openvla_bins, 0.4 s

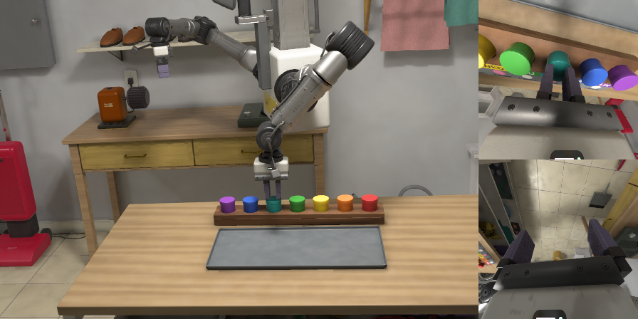R -296 -339 2363, 8 94 33, -18 -31 93, 94. L 98 97 1756, 8 94 33, -99 4 13, 19. Base. Camera 763, -8 -94 -33

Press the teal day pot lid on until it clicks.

128 128 128 128 128 128 255 128 134 130 128 128 128 50 128 128 128
